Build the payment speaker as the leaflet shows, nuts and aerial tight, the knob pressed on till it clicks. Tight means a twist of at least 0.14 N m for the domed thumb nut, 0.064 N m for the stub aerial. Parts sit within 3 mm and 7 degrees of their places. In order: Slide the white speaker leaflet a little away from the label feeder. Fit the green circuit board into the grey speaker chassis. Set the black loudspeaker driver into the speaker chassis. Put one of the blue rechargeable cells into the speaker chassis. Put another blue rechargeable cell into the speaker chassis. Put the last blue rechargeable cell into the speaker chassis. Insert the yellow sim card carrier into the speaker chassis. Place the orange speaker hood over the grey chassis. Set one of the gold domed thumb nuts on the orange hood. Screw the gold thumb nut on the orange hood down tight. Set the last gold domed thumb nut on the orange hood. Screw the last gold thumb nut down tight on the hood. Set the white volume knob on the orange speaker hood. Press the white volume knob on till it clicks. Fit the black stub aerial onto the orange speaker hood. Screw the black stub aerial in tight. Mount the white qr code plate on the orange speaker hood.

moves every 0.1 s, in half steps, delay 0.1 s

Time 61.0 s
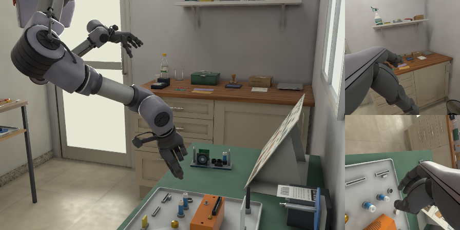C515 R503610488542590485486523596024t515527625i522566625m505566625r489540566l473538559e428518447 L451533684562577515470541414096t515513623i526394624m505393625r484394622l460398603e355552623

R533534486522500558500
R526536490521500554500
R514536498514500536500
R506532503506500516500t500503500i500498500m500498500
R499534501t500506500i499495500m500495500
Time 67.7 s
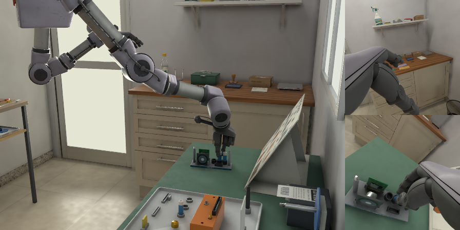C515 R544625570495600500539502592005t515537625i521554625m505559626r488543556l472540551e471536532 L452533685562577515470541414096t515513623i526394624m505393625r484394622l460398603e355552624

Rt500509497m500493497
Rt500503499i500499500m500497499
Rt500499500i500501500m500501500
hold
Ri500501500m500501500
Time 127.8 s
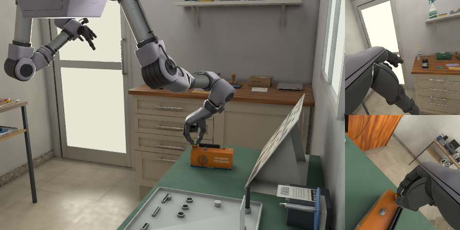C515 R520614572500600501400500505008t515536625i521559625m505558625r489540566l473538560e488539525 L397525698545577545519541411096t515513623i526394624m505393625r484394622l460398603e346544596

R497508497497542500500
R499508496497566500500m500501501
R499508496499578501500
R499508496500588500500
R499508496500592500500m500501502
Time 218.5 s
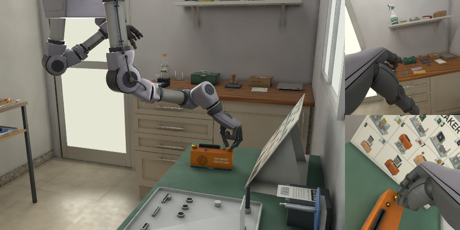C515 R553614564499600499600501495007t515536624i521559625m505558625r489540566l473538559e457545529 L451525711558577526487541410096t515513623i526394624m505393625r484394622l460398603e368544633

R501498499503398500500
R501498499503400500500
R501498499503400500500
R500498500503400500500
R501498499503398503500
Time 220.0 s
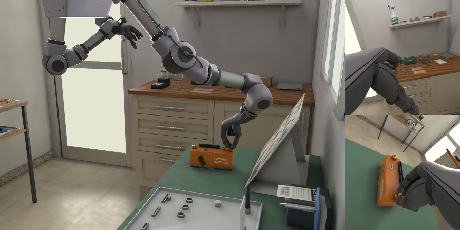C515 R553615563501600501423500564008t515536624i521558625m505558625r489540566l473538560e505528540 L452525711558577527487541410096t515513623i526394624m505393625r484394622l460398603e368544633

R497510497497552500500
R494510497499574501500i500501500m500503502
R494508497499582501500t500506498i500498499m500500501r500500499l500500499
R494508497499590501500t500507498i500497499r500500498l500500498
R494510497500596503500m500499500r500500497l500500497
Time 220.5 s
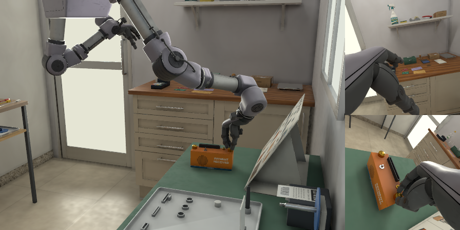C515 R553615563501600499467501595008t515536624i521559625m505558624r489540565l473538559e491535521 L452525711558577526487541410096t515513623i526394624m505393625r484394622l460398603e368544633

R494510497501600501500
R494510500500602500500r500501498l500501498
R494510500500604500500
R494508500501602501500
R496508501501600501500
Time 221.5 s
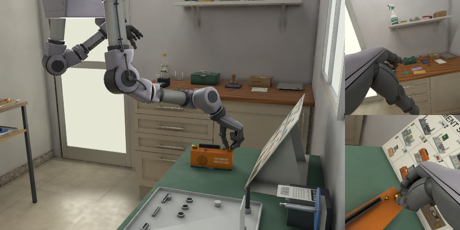C515 R553615564500600501600500505007t514537624i521558625m505558623r489541562l473539556e457546530 L452525711558577527487541410096t515513623i526394624m505393625r484394622l460398603e368544633

R499508501499606501500
R499508501500604500500
R499508501500600500500t503506499r500500499
R499508501500594500500
R499508501500590500500
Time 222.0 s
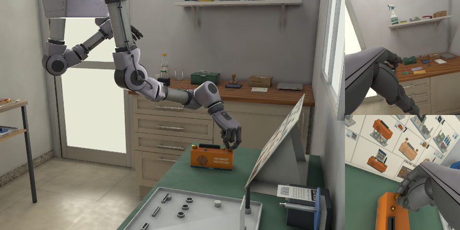C515 R553615564500600500564500423007t514536624i521557625m505558623r489541562l473539556e468544550 L452525711558577527487541410096t515513623i526394624m505393625r484394622l460398603e368544633

R500508500500584500500
R500508500499574501500
R497508500499546501500t503506498m500498500
R497508500500516500500l500500499
hold
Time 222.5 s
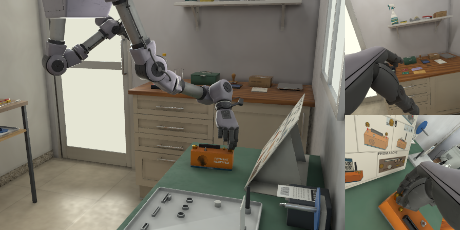C515 R554615564500600499511499401007t514537624i521557625m505559624r489541561l473539556e480540559 L452525711558577527487541410096t515513623i526394624m505393625r484394622l460398603e368544633

hold
R499498499501502501500t502504499i500499500
R500488500501498501500t500501500i500499500m500499500
R500490500500470500500t499498501i500501500m500501500
R500496500501436499500t499494501i500504501m500505501r500500501l500500501
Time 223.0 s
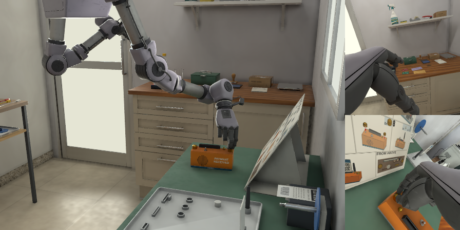C515 R554613564500600500514500401003t516539623i521557625m505557624r489541561l473539555e477541557 L451525711558577527487541410096t515513623i526394624m505393625r484394622l460398603e368544633

R496502498501414499500t499491500i501508500m500509501r500499503l500499503
R499500499500404500500t500490500i501509500m500510501r500499504l500499503
R500498500500398500500t500492500m500506501l500499503
R500500500501392499500r500500502
R499500499501388499500
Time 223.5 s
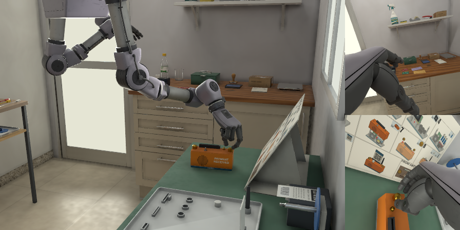C515 R553613564499600499585501447026t515527624i522567625m505568625r489540565l473537559e460546540 L451525711558577527487541410096t515513623i526394624m505393625r484394622l460398603e368544633

R500498500501388499500m500499500
R501498499504390499500
R501498499504394499500
R501498499503398500500
R500498500503400500500
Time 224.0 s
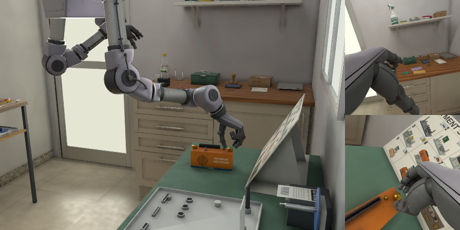C515 R553614563500600499590501545027t515526624i522567625m505568625r489540566l473537559e462543519 L451525711558577526487541410096t515513623i526394624m505393625r484394622l460398603e368544633

R501496501503408500500
R503496500501418501500
R501496501504446502500
hold
hold
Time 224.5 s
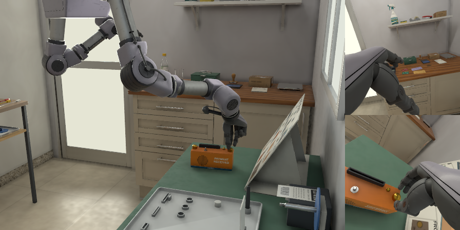C515 R553613563501600500541500591027t515526624i522567625m505568625r489540566l473537559e475538512 L452525711558577527487541410096t515513623i526394624m505393625r484394622l460398603e368544633

hold
R501508501499500501500
R500518500t500501500m500498500
R499520501t500503499
R500514500t501514497i500495499m500494498r500500498l500500499
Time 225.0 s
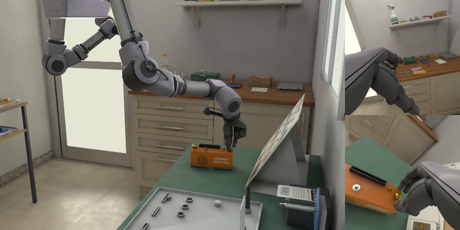C515 R553616564500600500541500591026t515526624i522567625m505567625r489540566l473537559e475539513 L451525711558577527487541410096t515513623i526394624m505393625r484394622l460398603e368544633

R500508500t500501501i500499501m500499500r500500501l500500501
Rt501506499i500497500m500496499r500500499l500500499
Rt500495501i500501501m500502501r500500501l500500501
Rt500497501i500499500m500500501
Ri500496500m500497501
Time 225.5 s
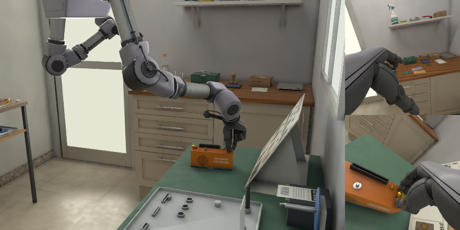C515 R553617563500600500541500591019t515530624i522565625m505564625r489540566l473537559e475539514 L451525711558577527487541410096t515513623i526394624m505393625r484394622l460398603e368544633

Ri500495500m500495500
Ri500495500m500495500
Rt501511497i500496499m500495498l500500499
Rt503531488i499487495m500487493r500500497l500500498
Rt506544476i498479490m500479487l500500497
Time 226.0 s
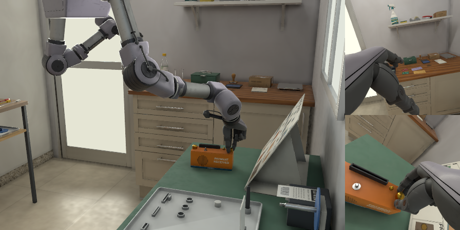C515 R553617564500600500541500591014t516531624i522560625m505560626r489540566l473537559e475539514 L451525711558577527487541410096t515513623i526394624m505393625r484394622l460398603e368544633

Rt505539480i498481491m500480489r500500497
Rt503532486i499484493m500483491r500500497l500500497
R500500500t502530487i499485494m500484492
R500502500t502528488i499486495m500485493r500500497l500500498
R499504499t502525489i499488495m500486493r500501497l500500498
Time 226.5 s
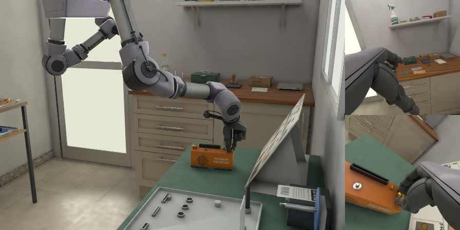C515 R553617564500600500541500591011t516533624i522559625m505560625r489540560l473537555e475539514 L451525711558577527487541410096t515513623i526394624m505393625r484394622l460398603e368544633

R497506500t502525490l500501498
R496508498t502526489i499487495r500501497l500501498
R496508498500502500500t502527489r500501498l500501498
R496508498500516500500t503530487i499485494m500484492
R496510498500530500500r500501499l500501499
R496510498500536500500r500501499
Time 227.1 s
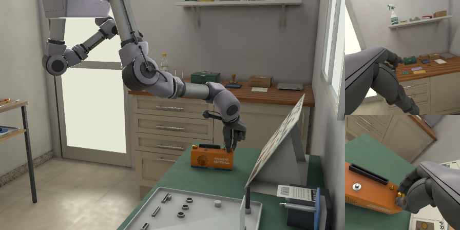C515 R553617564500600500548500588011t515533624i522559625m505560625r488542557l473539552e472540514 L452525711558577527487541410096t515513623i526394624m505393625r484394622l460398603e368544633

R496510498499536501500l500501499
R496510498499538501500
R496510498500538500500
R496510498500538500500
R497508497500538500500t509530487i499488495l500501500
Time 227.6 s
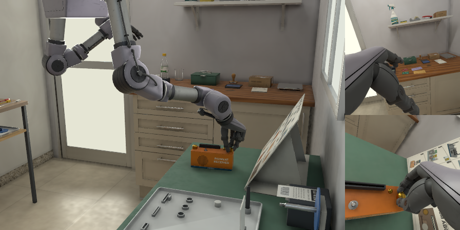C515 R553617564500600500574500567011t511533623i521557624m505561625r488543556l472540551e465542518 L452525711558577527487541410096t515513623i526394624m505393625r484394622l460398603e368544633

R497508497499540501500
R496508498499538501500
R496508498499538501500
R496508498500538500500
R497508497500540500500
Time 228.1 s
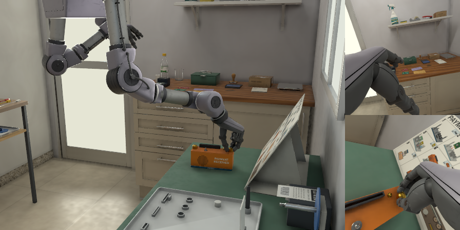C515 R553617564500600500593500537011t511534623i521557624m505561625r488543556l472541551e459544524 L452525711558577527487541410096t515513623i526394624m505393625r484394622l460398603e368544633

R496508496499538501500t511529487
R494508497499528501500
R494508497499520501500
R494508497499516501500
R494508497499514501500t510530486m500482491
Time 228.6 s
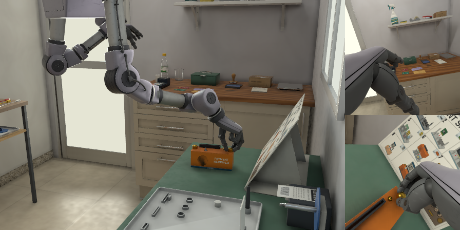C515 R553617564500600500599500513011t513534623i521557624m505561625r488543556l472541551e458545528 L452525711558577527487541410096t515513623i526394624m505393625r484394622l460398603e368544633

R494508497500514500500
R494508497501514501500
R496508496500510503500t511531486i499487495m500481491
hold
R494508497
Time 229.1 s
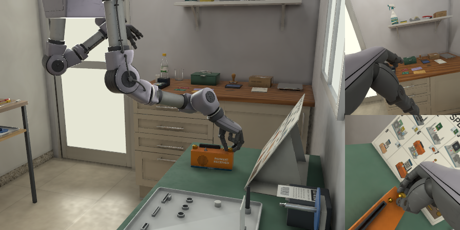C515 R553617564500600500600500504011t513534623i521557624m505561625r488543556l472541551e458545530 L452525711558577527487541410096t515513623i526394624m505393625r484394622l460398603e368544633

hold
R494508497499498501500t511529487i499488495m500482491
R494510497499472501500
R494508497501450501500
R497504497501464501500
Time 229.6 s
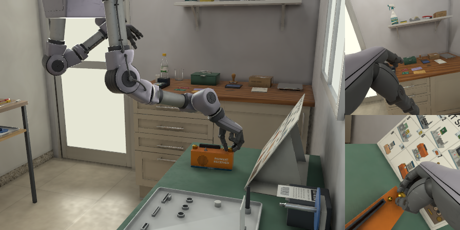C515 R553617564500600500597500524011t517534624i521558625m505560625r488543556l472541551e459545526 L452525711558577527487541410096t515513623i526394624m505393625r484394622l460398603e368544633

R499500499t505522491i499490496m500487494
R499498501500498500500t500508498i500496499m500496499
Rt498500500i500500499m500501500
Rt498500500i500501500m500501500
Rt499500500
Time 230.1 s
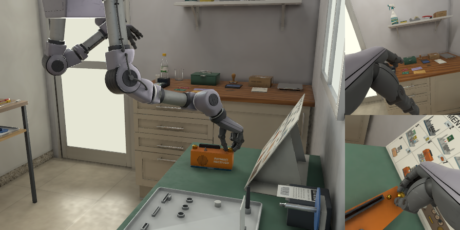C515 R553617564500600500596500530015t516532624i522560624m505562625r488543556l472541551e459545525 L451525711558577527487541410096t515513623i526394624m505393625r484394622l460398603e368544633

Rt500500499i500501500m500500499
Rt500498499i500503500m500502499
Rt500494499i501507500m500506499r500499503l500499502
Rt499494500m500506500r500499505l501498505
Rt499496501m500503501r500499505l501497505
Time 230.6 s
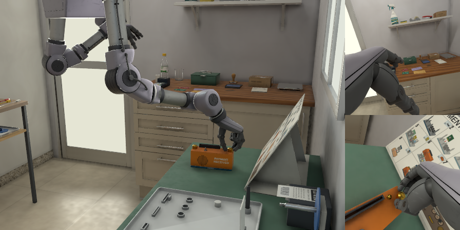C515 R553617564500600500596500529025t516527623i522566625m505568625r488542558l472539553e459545525 L451525711558577527487541410096t515513623i526394624m505393625r484394622l460398603e368544633

R501496499t499498501i500503501m500501501r500499506l500498505
R499474493499504499500r500499505l500499504
R493454480496512498500r500499504l500500503
R472462442493534495500
R457482404489556491500
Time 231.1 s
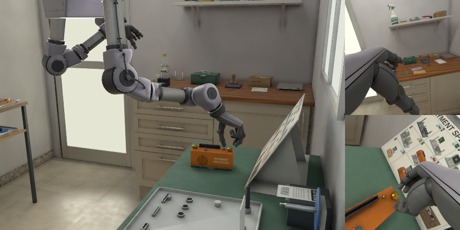C515 R551610558502600498599499517029t515525624i522569626m505569626r489540565l473537559e455544519 L452525711558577527487541410096t515513623i526394624m505393625r484394622l460398603e368544633

R448500385485564486500
R449504384485562484500
R448510383485558481500
R448516380488552478500
R447524378491544475500
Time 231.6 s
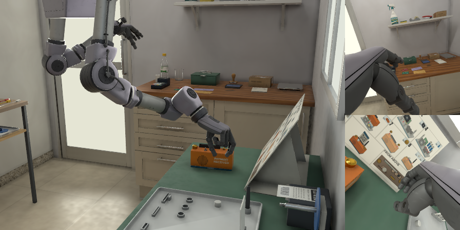C515 R538611526512598483592482464029t515525624i522569626m505569626r489540566l473537559e442539507 L451525711558577527487541410096t515513623i526394624m505393625r484394622l460398603e368544633

R445528380493536471500
R447532384497528467500
R450534391500520465500
R459530413500512470500
R471522438501508477500
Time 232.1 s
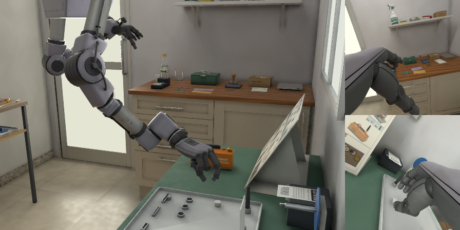C515 R525619496535591475572458445029t515525624i522569626m505569626r489540566l473537559e436532496 L451525711558577526487541410096t515513623i526394624m505393625r484394622l460398603e368544633

R485512468501504486500
R495504488500502494500
R501500501
hold
hold
